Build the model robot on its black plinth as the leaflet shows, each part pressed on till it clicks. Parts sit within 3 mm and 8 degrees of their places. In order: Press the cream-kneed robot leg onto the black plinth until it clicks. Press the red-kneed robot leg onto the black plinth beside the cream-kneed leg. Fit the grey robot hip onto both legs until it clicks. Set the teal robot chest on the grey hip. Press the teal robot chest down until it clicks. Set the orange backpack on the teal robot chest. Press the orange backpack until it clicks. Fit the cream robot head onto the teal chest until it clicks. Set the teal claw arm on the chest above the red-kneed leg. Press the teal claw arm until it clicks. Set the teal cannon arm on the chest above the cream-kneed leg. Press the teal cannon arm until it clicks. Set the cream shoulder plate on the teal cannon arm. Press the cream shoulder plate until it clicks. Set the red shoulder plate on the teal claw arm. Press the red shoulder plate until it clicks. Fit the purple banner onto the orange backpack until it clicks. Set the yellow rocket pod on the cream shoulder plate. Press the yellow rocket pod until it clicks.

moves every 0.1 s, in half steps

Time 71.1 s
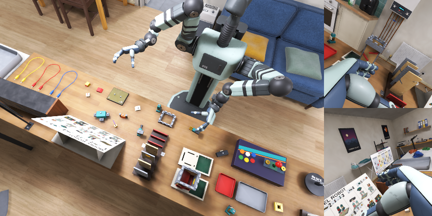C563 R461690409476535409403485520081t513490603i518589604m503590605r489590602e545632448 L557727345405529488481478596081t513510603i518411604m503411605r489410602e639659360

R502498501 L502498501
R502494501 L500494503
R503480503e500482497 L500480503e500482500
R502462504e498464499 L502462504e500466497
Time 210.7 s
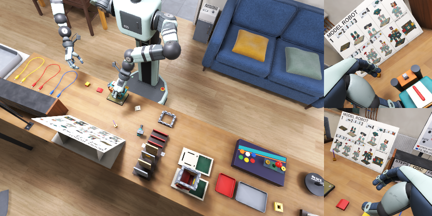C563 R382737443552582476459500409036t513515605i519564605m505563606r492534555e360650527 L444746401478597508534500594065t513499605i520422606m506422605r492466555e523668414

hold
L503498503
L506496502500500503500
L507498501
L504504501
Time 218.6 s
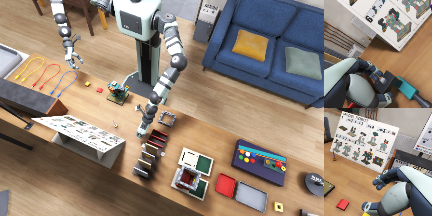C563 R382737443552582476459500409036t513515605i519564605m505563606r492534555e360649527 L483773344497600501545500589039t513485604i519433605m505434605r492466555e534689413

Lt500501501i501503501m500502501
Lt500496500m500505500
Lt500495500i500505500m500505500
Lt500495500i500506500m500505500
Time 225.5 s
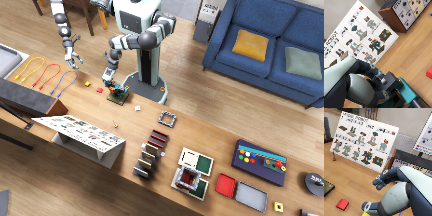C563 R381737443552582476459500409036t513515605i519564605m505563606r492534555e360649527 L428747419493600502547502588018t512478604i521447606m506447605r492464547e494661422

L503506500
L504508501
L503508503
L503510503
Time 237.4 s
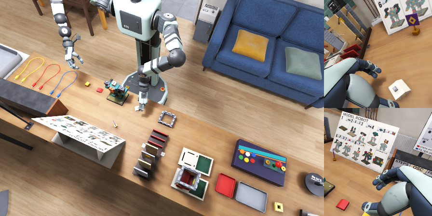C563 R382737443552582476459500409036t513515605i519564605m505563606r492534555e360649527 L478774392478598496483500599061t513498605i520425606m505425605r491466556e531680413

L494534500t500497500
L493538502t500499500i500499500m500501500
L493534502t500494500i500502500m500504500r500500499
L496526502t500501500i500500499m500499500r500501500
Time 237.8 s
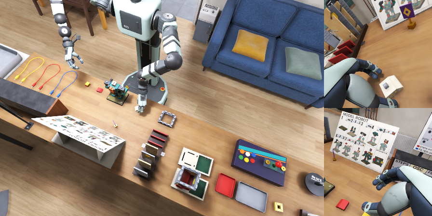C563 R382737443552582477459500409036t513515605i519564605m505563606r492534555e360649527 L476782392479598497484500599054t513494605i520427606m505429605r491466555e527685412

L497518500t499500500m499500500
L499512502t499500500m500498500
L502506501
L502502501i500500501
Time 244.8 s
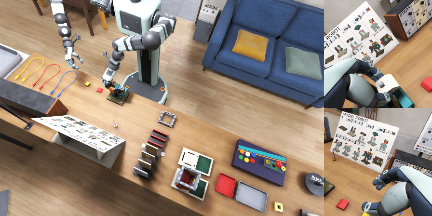C563 R382737443552582476459500409036t513515605i519564605m505563606r492534555e360650527 L426746420478597509542501591026t512481604i519442605m506442605r492465547e498660421

Lt500488498i500506499m499505499
L503502503t501500500i499500500m500501500r500501500
L503504503t500501500i499499500m500499500r500501501
hold
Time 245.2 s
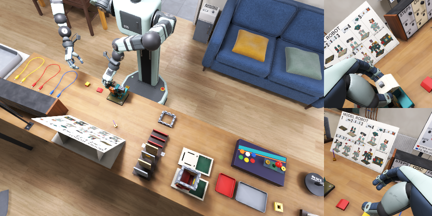C563 R382737443552582476459500409036t513515605i519564605m505563606r492534555e360650527 L426746420478597509542502591030t512483604i519441605m505441605r492465547e498660421

Li500499500m500499500
Lt500501500i500499500m500499500
Lt500505500i500495500m500495500r500500501
Lt500509500i500491500m500490500r500501504
Lt500510500i500489500m500489500r500501505
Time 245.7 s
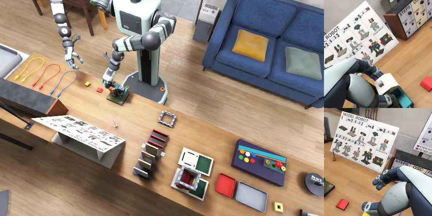C563 R382737443552582476459500409036t513515605i519564605m505563606r492534555e360650527 L426747420478597509542501591040t512488604i520436605m506435605r492465549e498661421

Lt500510500i500489500m500489500r500501505
Lt500508500i500491500m500491500r500500504
Lr500500503
Li500497500
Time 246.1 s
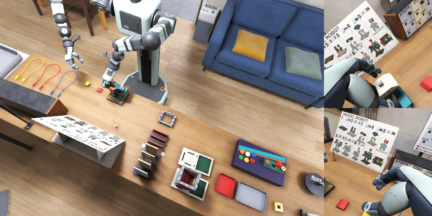C563 R382737443552582476459500409036t513515605i519564605m505563606r492534555e360650527 L426747420478597509542501591062t512498604i520424606m506423605r492466555e498661421

hold
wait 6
L502494501
L502486501
L504476501
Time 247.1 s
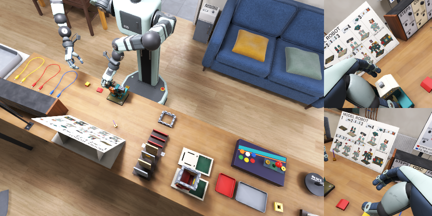C563 R382737443552582476459500409036t513515605i519564605m505563606r492534555e360650527 L426745420478597509542502591064t512499604i520423606m506422605r492466555e498660421

L504468501
L498470493
L491478479501500498500
L486488470
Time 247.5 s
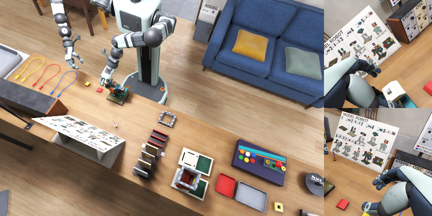C563 R382737443552582476459500409036t513515605i519564605m505563606r492534555e360650527 L426740419478597509542501591064t512499604i520423606m506422605r492466555e500656422

L485496466
L491502471
L494502479502500501500
L498502490
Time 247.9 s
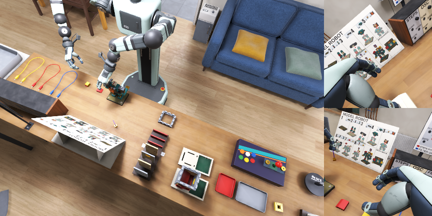C563 R381737443552582477459500409036t513515605i519564605m505563606r492534555e360650527 L423740412479597509542500591064t512499604i520423606m506422605r492466555e501658421

hold
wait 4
L504498501
hold
L504500501
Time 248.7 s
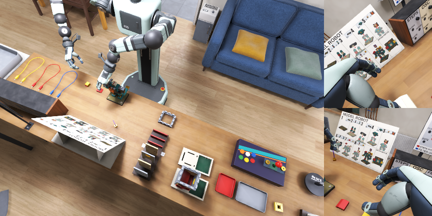C563 R382737443552582476459500409036t513515605i519564605m505563606r492534555e360650527 L422740411478597510542500591064t512499604i520423606m506422605r492466555e501658421

L502504501
L502508501
L503508500
L504510501
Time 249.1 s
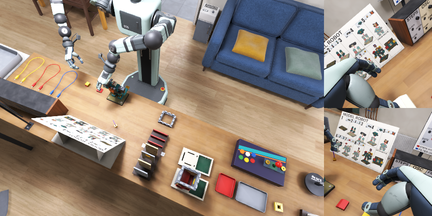C563 R382737443552582476459500409036t513515605i519564605m505563606r492534555e360650527 L422741411478597510542500591065t512500604i520423606m506422605r492466555e500659421

L503498500
L503498503
hold
hold
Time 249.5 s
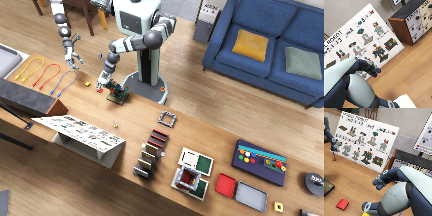C563 R382737443552582477459500409036t513515605i519564605m505563606r492534555e360650527 L422741411478597510542500591064t512499604i520423606m506422605r492466555e500658421

hold
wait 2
L504504501
L504508501
L504510501t501500500
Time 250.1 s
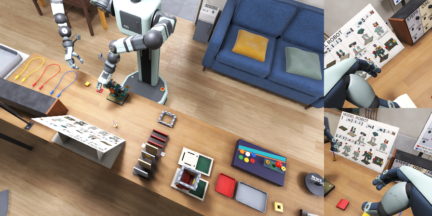C563 R382737443552582476459500409036t513515605i519564605m505563606r492534555e360650527 L422741411478597510542500591065t513500604i520423606m506422605r492466555e500659421

L504514501
L503518503
L503522503
L505524504t499498501
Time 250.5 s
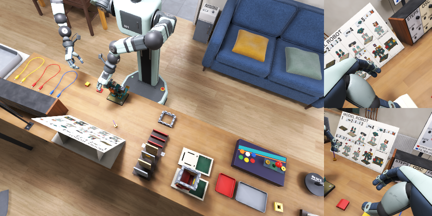C563 R382737443552582476459500409036t513515605i519564605m505563606r492534555e360650527 L422741411478597511542500591066t514501604i520423606m506422605r492466555e501659420

L505528504498500499500t499497501
Lt498497501
Lt498496501
Lt497496500
Lt497495500
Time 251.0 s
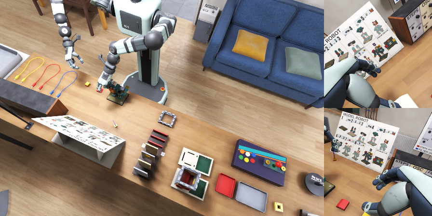C563 R382737443552582476459500409036t513515605i519564605m505563606r492534555e360650527 L422742410478597512542498591066t514501604i520423606m506422605r492466555e501659420

L505522507
L505510507t497494501
L503496505
L502484504t496496501
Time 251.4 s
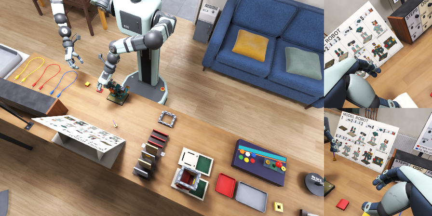C563 R382737443552582476459500409036t513515605i519564605m505563606r492534555e360650527 L422741411479597512542498591064t514499605i520423606m506422605r492466555e501659421

L500478503
L502482504t501502500
Lt502503499
hold
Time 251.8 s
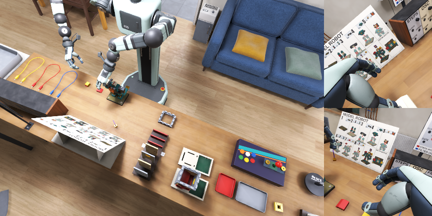C563 R382737443552582476459500409036t513515605i519564605m505563606r492534555e360649527 L422738411479597510542500591062t512497605i520423606m506422605r492466555e501657422

L503500500
hold
hold
R512514495502498504500t500497500i500503500m500504500 L511482499502500501500
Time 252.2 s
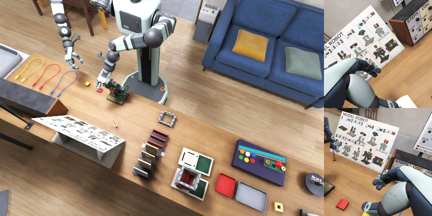C563 R381737443552582476459500409036t513515605i519564605m505563606r492534555e360650527 L422738411479597510542500591064t512499604i520423606m506422605r492466555e501657421

R523532488505498510500t500493500i500507500m500507500 L524468497502500504500
R534550479507498517500t500491500i500509500m500509500 L556478487503498508500
R542562476509496521500 L588496481507498514500e610516476
R548570472510494522500 L602504477507500517500e635532479
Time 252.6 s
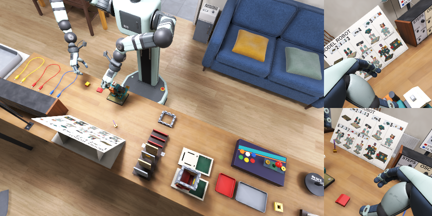C563 R387748439544588482461500408053t512507605i519572605m505572606r492534555e361651512 L433734409473595512541500591064t512499604i520423606m506422605r492466555e516656419

R546570471507496522500 L603508478507500517500e638540493
R544570474507496522500 L601508481508500515500e639546507
R541568477509496521500 L597506483508500515500
R534558479507496519500 L597508483508500515500
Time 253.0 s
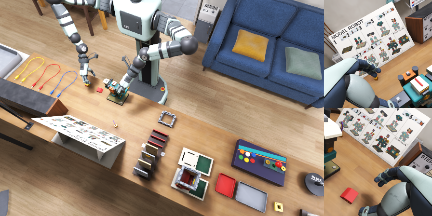C563 R396764433529595489464500407055t512506605i519573605m505573606r492534555e369657489 L454736404462591517541500591064t512499604i520423606m506422605r492466555e547665421

R527546484505496515500 L598510482508500515500
R520532489504498511500 L599508480507500517500
R514522493502500507500 L594508480507500517500
R507512498 L577506485505500512500
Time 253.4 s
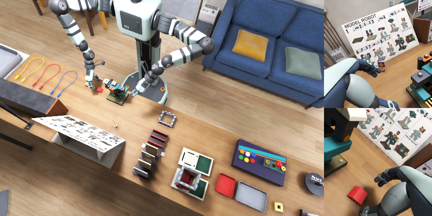C563 R401772429521598493465500406055t512506605i519573605m505573606r492534555e376662478 L475738399451584522541500591064t512499604i520423606m506422605r492466555e573679435

L553504490503500508500
R496500502 L525502495
hold
L500498503
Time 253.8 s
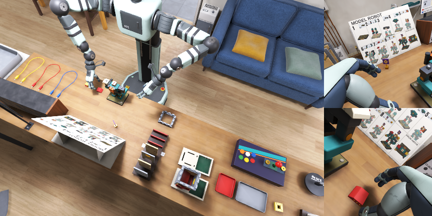C563 R401772429520598493465500406055t512506605i519573605m505573606r492534555e376663478 L483738398447582524541500591064t512499604i520423606m506422605r492466555e579683441

hold
R500500503 L500498503
R502510501499498502500
R503524497
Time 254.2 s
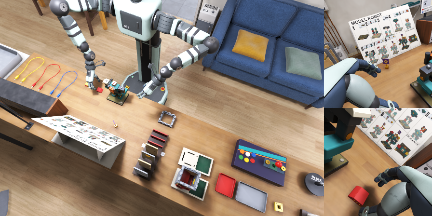C563 R401773429520598493466500406055t512506605i519573605m505573606r492534555e376664477 L483738398448582524541500591064t512499604i520423606m506422605r492466555e579683441

R502534494
R502538491
R502534494
R503528497500498500500
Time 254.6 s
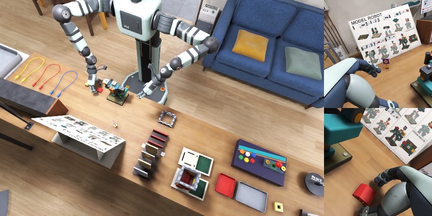C563 R402781427520598493466500406055t512506605i519573605m505573606r492534555e377671474 L483738397448582524541500591064t512499604i520423606m506422605r492466555e579683441

R504520498
R503514500
hold
Rm500501500
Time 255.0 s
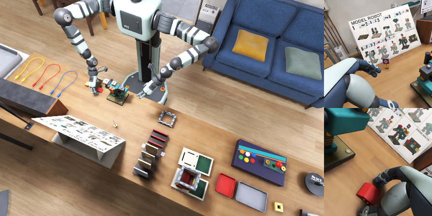C563 R402784426520598493467500406055t512506605i519573605m505572605r492534555e378674472 L483738398448582524541500591064t512499604i520423606m506422605r492466555e579683441

hold
hold
Rt500504500i500497500m500497500 L519498511500506500500
Rt500505500i500495500m500495500 L541496523500512500500
Rt500505500m500495500 L566496533500518500500
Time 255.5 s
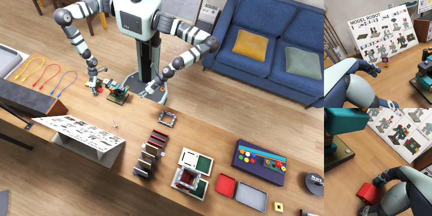C563 R402784426520598493467500406050t513508605i519571605m506571605r492534555e378674472 L487738400449582526545500589064t512499604i520423606m506422605r492466555e582686446

Rt500504500i500495500m500495500 L581496541501524498500
Rt500504500i500495500m500495500 L572496536503522500500
Rt500504500i500495500m500495500 L552496526502516501500
Rt500504500i500495500m500495500 L527498515500510500500
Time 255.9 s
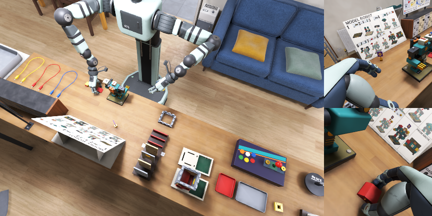C563 R403785427520598493467500406040t513513605i519565605m506565605r492534555e378674472 L502738407453581534558500582064t512499604i520423606m506422605r492466555e589696459

Rt500504500i500495500m500495500
Rt500504500i500495500m500495500
Rt500504500i500495500m500496500
Rt500504500i500495500m500496500
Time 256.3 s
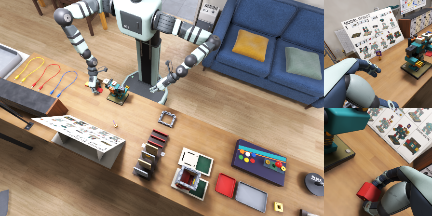C563 R402785426520598493467500406031t513517605i520559606m506560605r492534555e378674472 L503738407454582534559500581064t512499604i520423606m506422605r492466555e589696459

Rt500499500i501500500m499496501
Rt500501500i500499500m499500501
Rt501512498i499494499m499497499r500500499
Rt502522494i499489497m500493497r500500498
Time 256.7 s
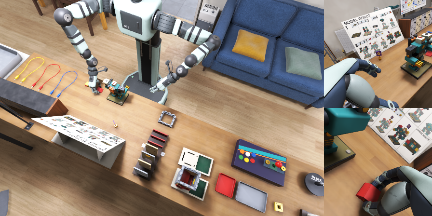C563 R403784426520598493467500406029t513517605i520558606m505559605r492534555e378674472 L504738407454582534559499581064t512499604i520423606m506422605r492466555e589696459

R497498503t502527491i499486496m500489495r500500497
R497478503
R499452502t502526492i498485496m499488496r500500498
R506424500t503525492r500500498
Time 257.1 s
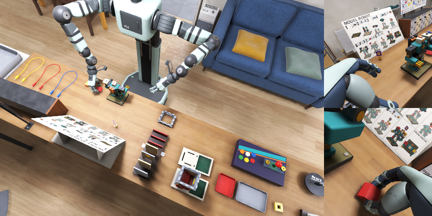C563 R402780427520598493467500406027t512519604i521558606m506559605r492534552e378669474 L503738407454582534559499581064t512499604i520423606m506422605r492466555e589696459

R511404499500498500500r500500498
R515396497
R517398496500496500500t504526491r500500498e518418540
R517398496500496500500e520424544
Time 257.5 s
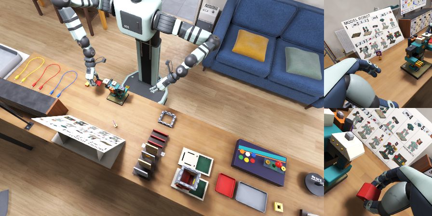C563 R406758425520598493469500405027t512519604i520557606m505558605r492534550e381651481 L504738407454582534559499581064t512499604i520423606m506422605r492466555e589696459

R517398496500496500500e525426545
R525400493502494501500i498485495r500501498e531432543
R535404490502492501500e537440540
R551416486500490500500
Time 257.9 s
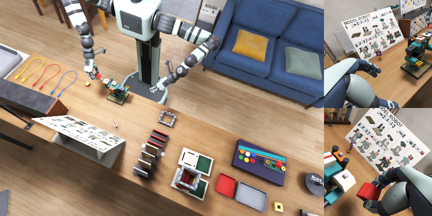C563 R410739424520598494472500404026t513519604i520557606m505558605r492534548e388636491 L503738407454582534559499581064t512499604i520423606m506422605r492466555e589696459

R568430479500488500500
R580450474500484500500r500501499
R589468471500482500500
R594484470498480499500
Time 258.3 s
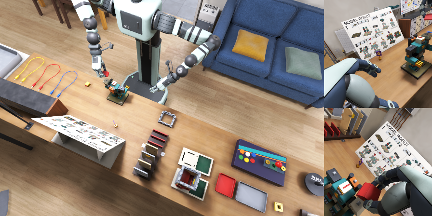C563 R429724418520598497484500401026t512519604i521557606m505558605r492535547e399630490 L504738407454582534559499581064t512499604i520423606m506422605r492466555e589696459

R599496472498480499500
R599504472500480500500
R597510470500480500500
R593522472498482499500
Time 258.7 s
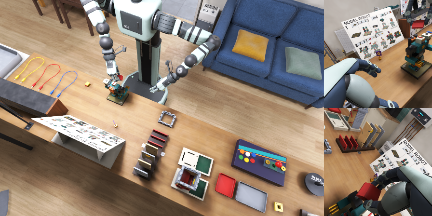C563 R451725411520598500499500400026t512519604i521557606m505558605r492536547e411633482 L504738407454582534559499581064t512499604i520423606m506422605r492466555e589696459

R585534475498484499500
R565538483498486499500
R543534490498490499500
R518520497
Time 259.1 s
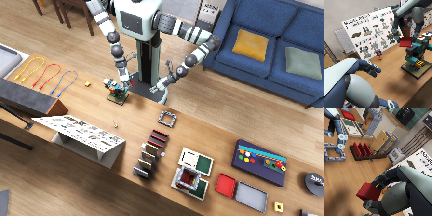C563 R466733406521598502509500400026t512519604i521557606m505558605r492536547e420640473 L504738407454582534559499581064t512499604i520423606m506422605r492466555e589696459

R504506501500500500500
hold
hold
R497498503
hold
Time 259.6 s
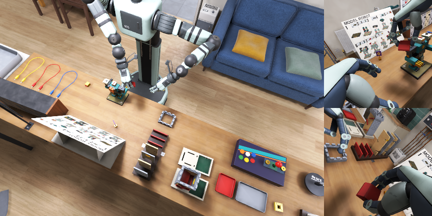C563 R467734406521598502509500400026t512519604i521557606m505558605r492536547e421641472 L504738407454582534559499581064t512499604i520423606m506422605r492466555e589696459

L497498503
R496498502 L496498505
hold
hold
hold
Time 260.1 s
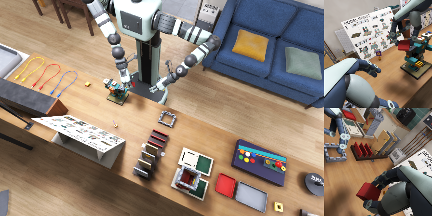C563 R466734406521598502509500400026t512519604i521557606m505558605r492536547e421641472 L503738407454582534559499581064t512499604i520423606m506422605r492466555e589696459

B500502497
B498508487
B496516472
B495524458
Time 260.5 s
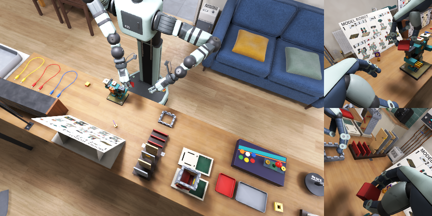C563 R464734406521598501505500400026t512519604i521557606m505558605r492536547e422641474 L501738406455582536562499578064t512499604i520423606m506422605r492466555e589696454

L504500501 B494531446
B493537437
B492541431
B492542428
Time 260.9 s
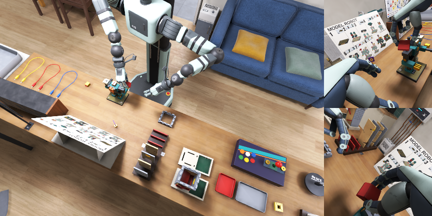C563 R460734406521598498489500401026t512519604i521557606m505558605r492536547e429641481 L496738400461582543574500567064t512499604i520423606m506422605r492466555e590696431

B493541429
B493539432
B493536439
B494530448
